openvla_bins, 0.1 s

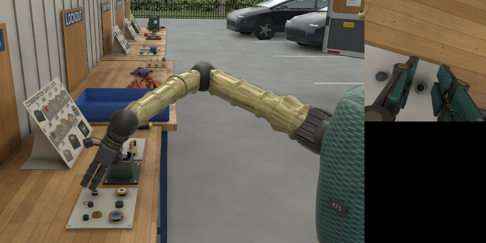R -299 192 1239, -51 81 28, -3 -34 94, 32. Base. Camera 660, 2 -94 -33

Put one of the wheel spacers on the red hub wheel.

128 131 130 128 128 128 65 128 128 128
